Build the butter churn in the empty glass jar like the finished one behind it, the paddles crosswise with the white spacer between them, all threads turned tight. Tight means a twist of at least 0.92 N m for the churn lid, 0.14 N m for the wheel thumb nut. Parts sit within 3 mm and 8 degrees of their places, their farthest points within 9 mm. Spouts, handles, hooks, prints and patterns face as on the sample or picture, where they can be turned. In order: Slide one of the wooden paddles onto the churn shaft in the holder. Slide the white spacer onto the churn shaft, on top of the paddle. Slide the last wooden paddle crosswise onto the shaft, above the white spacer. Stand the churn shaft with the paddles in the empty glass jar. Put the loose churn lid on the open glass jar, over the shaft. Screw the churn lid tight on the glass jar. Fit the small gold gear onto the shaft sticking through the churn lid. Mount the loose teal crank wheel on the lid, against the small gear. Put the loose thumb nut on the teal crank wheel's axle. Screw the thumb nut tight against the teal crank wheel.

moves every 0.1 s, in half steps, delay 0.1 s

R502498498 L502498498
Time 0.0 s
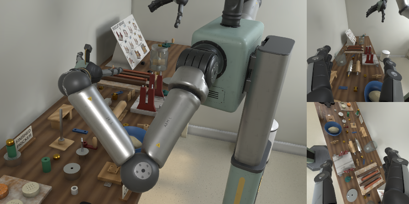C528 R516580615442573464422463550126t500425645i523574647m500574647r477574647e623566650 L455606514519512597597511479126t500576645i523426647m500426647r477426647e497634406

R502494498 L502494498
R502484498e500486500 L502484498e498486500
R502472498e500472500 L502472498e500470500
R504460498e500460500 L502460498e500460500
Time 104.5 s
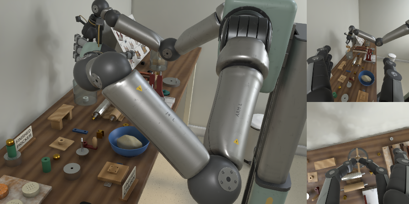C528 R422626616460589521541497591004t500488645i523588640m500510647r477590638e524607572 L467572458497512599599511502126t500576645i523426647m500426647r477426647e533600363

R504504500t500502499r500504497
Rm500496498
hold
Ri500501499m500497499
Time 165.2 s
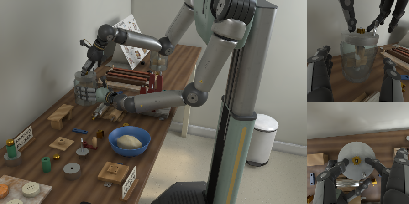C528 R423654617455588513528500596040t500468645i523596635m500525646r477598633e522629654 L433673606433509573574500568126t500576645i523426646m500426647r477426646e548636527

Rt500499500
Ri500504496
Rt500501500i500504496
Rt500502500
Rt500503500i500502498
Rt500503500
Rt500503500
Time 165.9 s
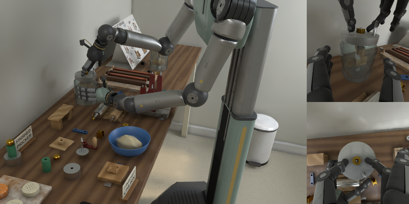C528 R423654617455588513528500596040t500468645i523597634m500525646r477602630e522629654 L433673606433509573574500568126t500576645i523426646m500426647r477426646e548636527

Rt500503500i500505495
Rt500503500
Rt500503500
hold
Rt500502500
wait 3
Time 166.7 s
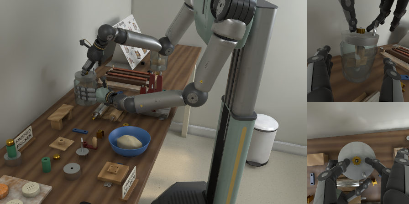C528 R423654617455588513528500596036t500471645i523598634m500525646r477602630e522629654 L433673606433509573574500568126t500576645i523426646m500426647r477426646e548636527

hold
hold
hold
R504494500
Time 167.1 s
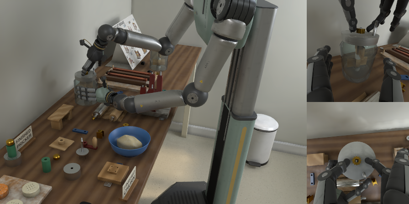C528 R423654617455588513528500596036t500471645i523598634m500525646r477602630e522629654 L433673606433509573574500568126t500576645i523426646m500426647r477426646e548636527

R504472500
R506448499502496502500t500499500
R514446499509478511500t500501500
R524460500520454520500
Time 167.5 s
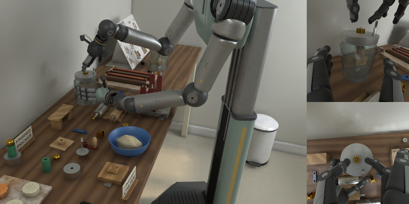C528 R424647617453587513525499597036t500472645i523598634m500525646r477602630e522629653 L433673606433509573574500568126t500576645i523426646m500426647r477426646e548636527

R528474505530434527500t500502500
R527482509533424531500
R529486509535422533500
R531486507535420535500
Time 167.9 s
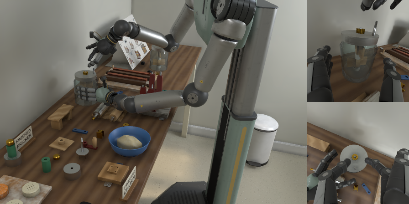C528 R429641618431573502478476594034t500473645i523598634m500525646r477602629e530629669 L433673606433509573574500568126t500576645i523426646m500426647r477426646e548636527

R533488509535416533500e528418651
R531486509535416533500e536414628
R531486507535416535500
R527486509535416535500
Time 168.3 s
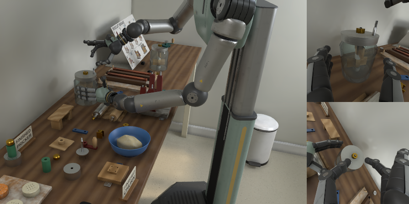C528 R434638619422558477442446561034t500473645i523598634m500525646r477602629e536613701 L433673606433509573574500568126t500576645i523426646m500426647r477426646e547635527

R525488510535414535500
R523490514535414535500
R530490519535412533500
R538492524533410529500
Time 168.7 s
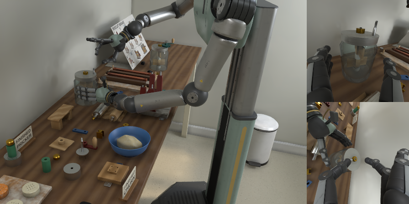C528 R442635620437549440442419494034t500473645i523598634m500525646r477602629e540594717 L433673606433509573574500568126t500576645i523426646m500426647r477426646e547635527

R543500530532412523500
R547508539532410523500
R546516543527414529500
R546520546519416538500
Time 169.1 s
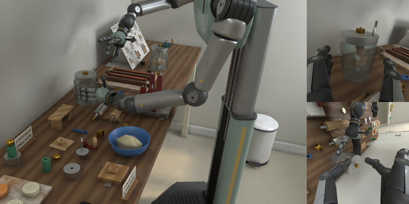C528 R453637627474558423480418446034t500473645i523598634m500525646r477602629e536581722 L433673606433509573574500568126t500576645i523426646m500426647r477426646e547635527

R546522548503422553500
R546524548490428563500
R544526548484432565500
R540524544484434563500
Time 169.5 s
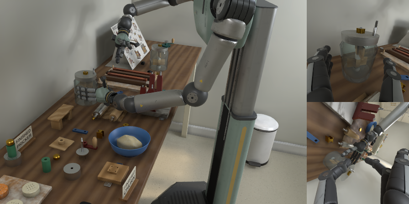C528 R464642638498552415546425453034t500473645i523598633m500525646r477602629e534577723 L433673606433509573574500568126t500576645i523426646m500426647r477426646e548635527

R537524538496438562500
R537524536512440565500
R541524532530444565500
R546526526546448567500
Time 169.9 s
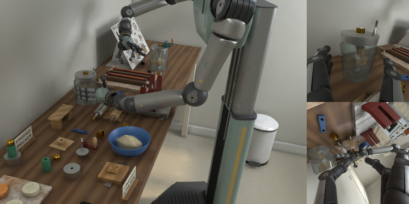C528 R472648647512556418590459485034t500473645i523598633m500525646r477602629e532575722 L433673606433509573574500568126t500576645i523426646m500426647r477426646e547635527

R556530519550448563500
R573538513553444557500
R586544504552438545500
R593546499551434531500
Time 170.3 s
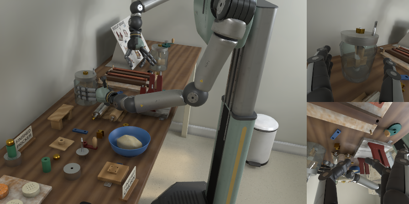C528 R486657652506587450598504519034t500473645i523598633m500525646r477602629e537567726 L433673606433509573574500568126t500576645i523426646m500426647r477426646e548635527

R595548497550436523500
R595548497548440521500e470544481
R587542496541448518500e468548477
R569532496531460515500
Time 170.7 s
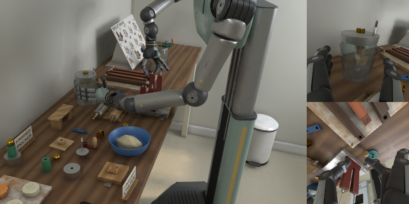C528 R504667653505599484580505560034t500473645i523598633m500525646r477602629e534572724 L433673606433509573574500568126t500576645i523426646m500426647r477426646e547635527

R547520496521474510500
R516506498
hold
hold
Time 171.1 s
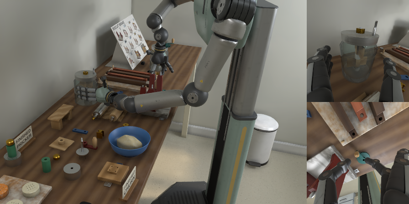C528 R513672653499600500565501576034t500473645i523598633m500525646r477602629e530580720 L433673606433509573574500568126t500576645i523426646m500426647r477426646e547635527

hold
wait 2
R502498496
hold
hold
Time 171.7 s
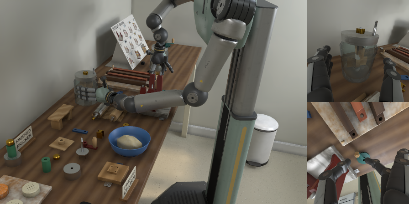C528 R513672653499600500566500575034t500473645i523598633m500525646r477602629e530580720 L433673606433509573574500568126t500576645i523426646m500426647r477426646e547635527

R505512494500486500500
R507526493500474500500
R509534493500468500500
R509538493502468500500
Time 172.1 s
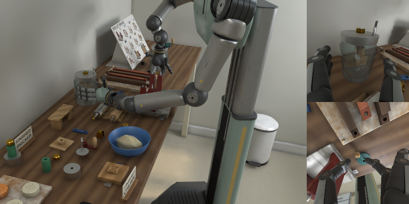C528 R514675652499600500558500581034t500473645i523598633m500525646r477602629e530582719 L433673606433509573574500568126t500576645i523426646m500426647r477426646e547636527

R507538495502480500500
R502534496500494500500
R502526498
R502522498
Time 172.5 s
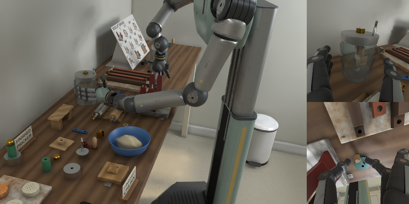C528 R514684651500600501545500589034t500473645i523598633m500525646r477602629e531586718 L433673606433509573574500568126t500576645i523426646m500426647r477426646e547635527

hold
R502502498
hold
hold
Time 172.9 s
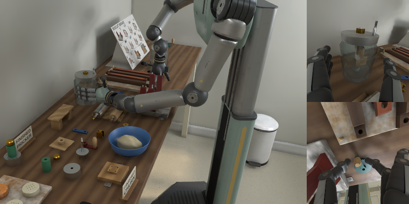C528 R514687651500600500545500589034t500473645i523598633m500525646r477602629e531587718 L433673606433509573574500568126t500576645i523426646m500426647r477426646e547635527

Rt500501500m500499500
Rt500505500m500496500
hold
Rm500496500
Rt500505500m500496500
Rt500505500m500496500
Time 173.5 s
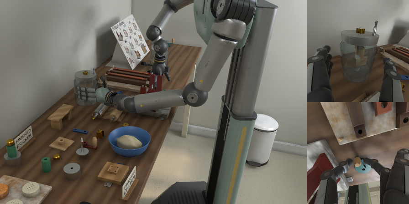C528 R514687651500600500545500589026t500478645i523598633m500521646r477602629e531587718 L433673606433509573574500568126t500576645i523426646m500426647r477426646e547635527

Rm500496500
Rt500505500m500496500
Rt500504500m500496500
Rt500505500m500496500
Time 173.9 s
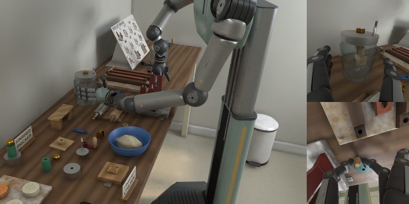C528 R514687651500600500545500589017t500482645i523598633m500517646r477602629e531587718 L433673606433509573574500568126t500576645i523426646m500426647r477426646e547635527

Rt500505500m500496500
Rt500503499m500495499
Rt500509496i500502498m500484493r500497503
Rt500516492i500499501m500474487r500495505
Rt500518491i500496503m500472485r500494505
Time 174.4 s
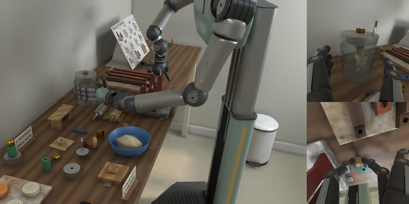C528 R514687651500600500545500589012t500485645i523597634m500515647r477602630e531587718 L433673606433509573574500568126t500576645i523426646m500426647r477426646e547635527

Rt500519491i500495504m500471485r500494505
Rt500519491i500495504r500494505
Ri500495504m500470484r500493505
Rt500520491
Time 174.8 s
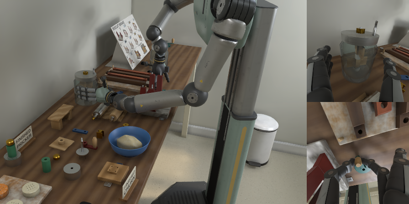C528 R514687651500600500545500589010t500486644i523592638m500514646r477595636e531587718 L433673606433509573574500568126t500576645i523426646m500426647r477426646e547635527

Rt500520490m500469483r500495503
Rr500495503
Rr500495503
R500492500r500494503
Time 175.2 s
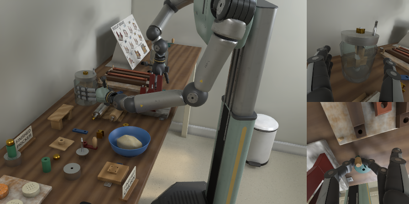C528 R514687651500600500545500589009t500486644i523587641m500514646r477588640e531587718 L433673606433509573574500568126t500576645i523426646m500426647r477426646e547635527

R494468501500502502500
R480442504500506502500
R451432509502516502500r500496502
R426434517504526504500e466468497
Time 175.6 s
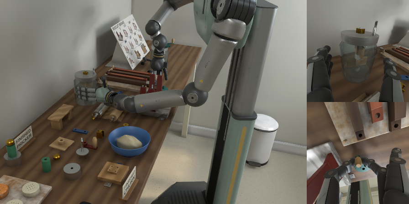C528 R511679652498600500548501588009t500486644i523587641m500514646r477582643e530584719 L433673606433509573574500568126t500576645i523426646m500426647r477426646e547635527

R412436516503528506500e456458496
R411438512502528504500e452452494
R417440504498542502500r500498501e455450492
R420438500494556501500e462448494
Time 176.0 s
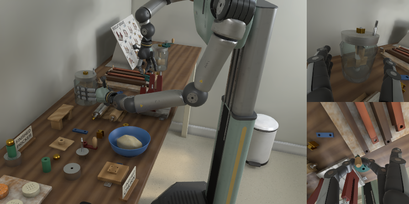C528 R491665655495600502567502574009t500486644i523587641m500514646r477580645e522575718 L433673606433509573574500568126t500576645i523426646m500426647r477426646e547636527

R418438496492562501500e465448493
R418436494490564501500e465446489
R420438493490566503500e469446489
R430444491490564503500e473450487
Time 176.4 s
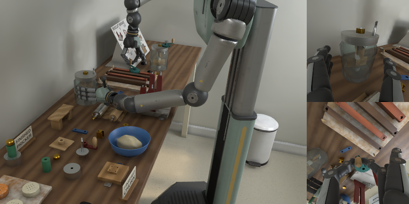C528 R473652655495600497594506534009t500486644i523587641m500514646r477578645e514563716 L433673606433509573574500568126t500576645i523426646m500426647r477426646e548636527

R445454491494564499500e469452483
R460466494500566498500e460454474
R471476493506566497500e457452466 Le494494501
R480482494509564495500e454452457
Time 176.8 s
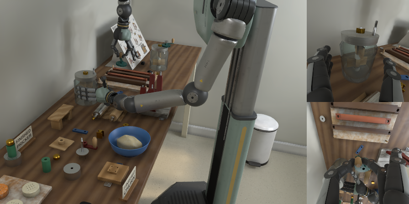C528 R462644653494600497599506490009t500486644i523587641m500514646r477578645e508553712 L433673606433509573574500568126t500576645i523426646m500426647r477426646e548635527

R486488495509566495500e460452460
R490490495509566495500e464460460
R491492493509566495500e462464454
R489494491509566495500e464474454
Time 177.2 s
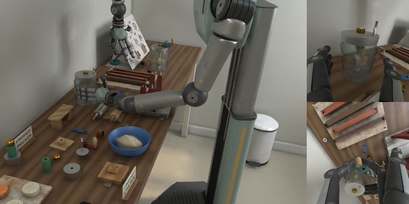C528 R458641652500600506580504440009t500486644i523587641m500514646r477578645e499543704 L433673606433509573574500568126t500576645i523426646m500426647r477426646e548635527

R483492484511570495500e459478444
R476492476509568495500e459486442
R460488460502566502500e466494451
R445488447495562510500
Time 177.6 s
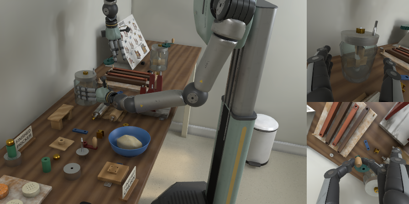C528 R454640649508599510544506411009t500486644i523587641m500514646r477578645e491537693 L433673606433509573574500568126t500576645i523426646m500426647r477426646e548636527

R432484435493560513500
R430484431493554513500
R438486438493544513500
R452488451495534512500
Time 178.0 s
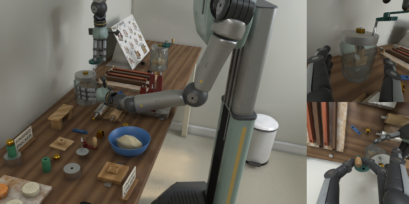C528 R438637634503600502496502400009t500486644i523587641m500514646r477578645e485539683 L433673606433509573574500568126t500576645i523426646m500426647r477426646e548636527

R476492474497518506500
hold
hold
hold
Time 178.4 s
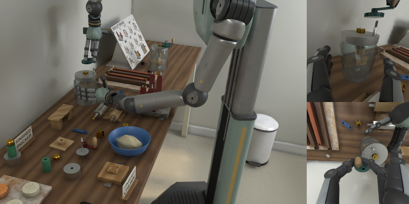C528 R433636629500600500484500401009t500486644i523587641m500514646r477578645e482540678 L433673606433509573574500568126t500576645i523426646m500426647r477426646e548636527

hold
hold
R511496485500500502500
R523496474498500504500
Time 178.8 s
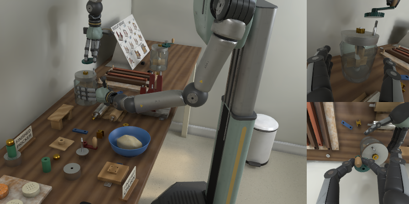C528 R433636629500600500484500401009t500486644i523587641m500514646r477578645e482540678 L433673606433509573574500568126t500576645i523426646m500426647r477426646e548636527

R533498467497500506500
R538498463497502506500e500500500
R538496459497502506500e498498496
R534498463497500506500e497498492
